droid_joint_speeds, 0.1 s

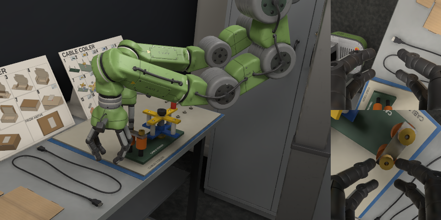R joints -44 34 14 50 140 120 64, 480 185 125, 0 1 -100, -48 87 1, 28, tips 19 -22 147, 18 22 146, -18 21 147, -18 -20 147. L joints 40 -19 68 62 125 142 -83, 382 453 177, 1 -1 -100, 98 22 0, 32, tips 19 24 147, 18 -23 146, -18 -24 147, -18 24 146. Torso joints 838. Base. Camera -95 1259 737, 34 -85 -41, -91 -40 7

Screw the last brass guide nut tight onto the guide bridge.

[-0.09, -0.05, 0.11, -0.14, -0.01, -0.08, -1.73, 0.78, 0.000, 0.000, 0.000, 0.000, 0.000, 0.000, 0.000, 0.000, 0.000, 0.000, 0.000, 0.000, 0.00, 0.00, 0.00, 0.00, 0.00, 0.00, 0.00, 0.75, 0.000, 0.000, 0.000, 0.000, 0.000, 0.000, 0.000, 0.000, 0.000, 0.000, 0.000, 0.000, 0.000, 0.000, 0.000, 0.00]
